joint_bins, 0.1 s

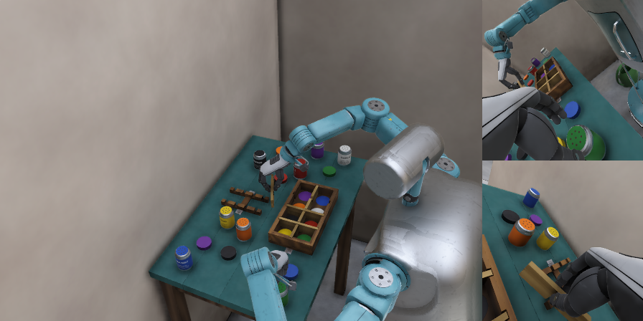R joints 118 31 -95 98 79 -60 40, 596 -57 944, 0 0 -100, 84 54 1, 4, tips 16 37 124, 21 56 125, 4 56 125. L joints 109 88 -79 132 120 -70 -32, 372 266 947, 0 0 -100, -26 97 0, 56, tips 15 -11 124, 21 -83 126, 4 -83 125. Torso joints 177. Base. Camera -55 914 2004, 49 -61 -62, -82 -57 -8

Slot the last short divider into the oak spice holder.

125 134 131 132 137 131 108 0 128 128 128 128 128 128 128 128 128 128 128 128 128 128 128 128 151 128 128 128 128 128 128 128 128 128 128 128 128 128
